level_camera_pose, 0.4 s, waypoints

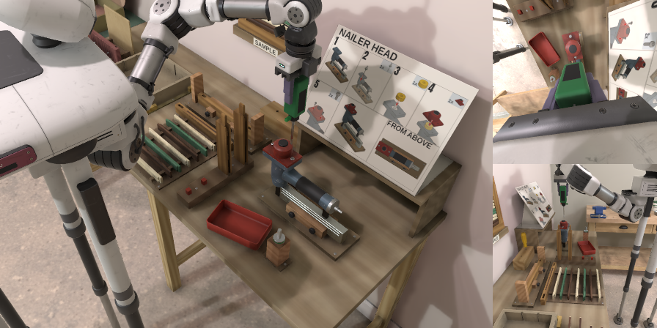R 125 701 950, 1 100 -1, 73 0 68, 42. Base. Camera 1110, 0 70 71, 100 0 0
R531675488501600499573500568042 B500500500

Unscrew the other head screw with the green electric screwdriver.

R533686486500600499573500568032
